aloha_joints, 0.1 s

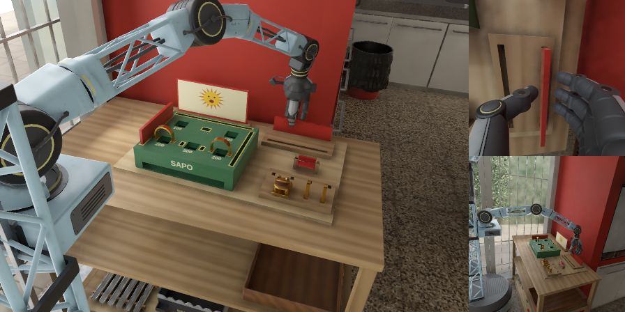R joints 21 73 -20 42 25 61 -33, 907 -442 98, 11 -1 -99, 99 -9 11, 27, tips 0 -27 176, 30 24 178, 0 24 178, -30 24 178. Torso joints 575. Camera -403 -508 777, 81 18 -56, 24 -97 4
[0.373, 1.280, -0.349, 0.741, 0.429, 1.063, -0.567, 0.18, 0.000, -0.027, 0.176, 0.030, 0.024, 0.178, 0.000, 0.024, 0.178, -0.030, 0.024, 0.178, 0.575]

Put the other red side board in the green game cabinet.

[0.375, 1.296, -0.346, 0.737, 0.429, 1.049, -0.567, 0.18, 0.000, -0.027, 0.176, 0.030, 0.024, 0.178, 0.000, 0.023, 0.178, -0.030, 0.024, 0.178, 0.575]
